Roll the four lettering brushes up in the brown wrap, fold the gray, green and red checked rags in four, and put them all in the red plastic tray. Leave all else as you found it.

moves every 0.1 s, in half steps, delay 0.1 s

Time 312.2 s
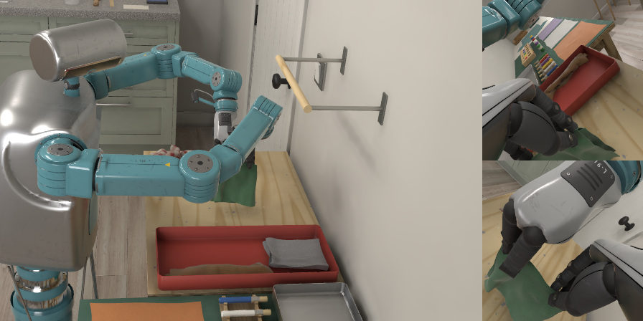C527 R520714657500600500488500599000t514537625i520552625m504550625e488683574 L500714655500600500489500599000t514464625i524453625m504449626e457672734

R503500456e501498460 L503500456500498500500e517490471
R504500455500498500500 L502502453499498502500e517486468
R505502453 L504502452e518492466
R505502450500498500500 L504502452500498500500
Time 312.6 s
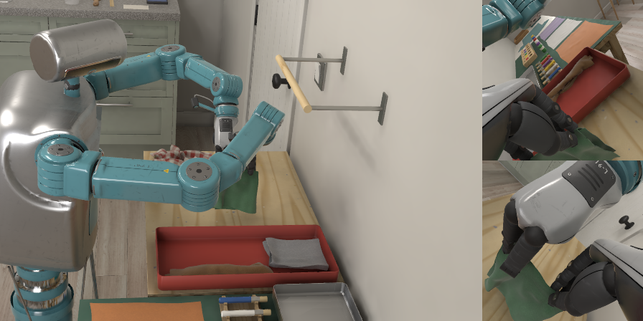C527 R520714647501600500487500599000t514537625i520552625m504550625e488683565 L501714645500600500488500599000t514464625i524453625m504449626e461670727

R506506451 L504506452
R507508454 L505508453498498499500
R506512456 L504512455
R506516456499498502500 L504516455
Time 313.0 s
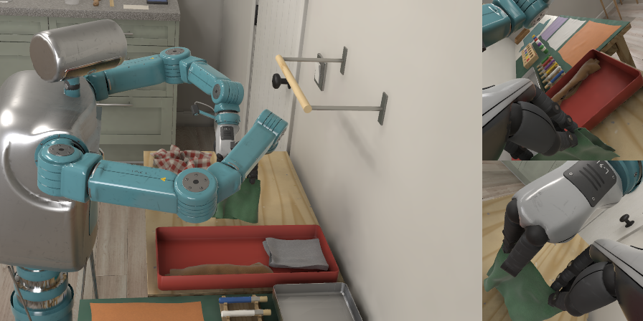C527 R521715637501600500486500599000t514537625i520552625m504550625e487686557 L502715635500600500487500599000t514464625i524453625m504449626e465671719

R508518455 L507518454
R508518455 L507520454
R507518454 L506520456e512504460
R507518454 L506520456e511502459
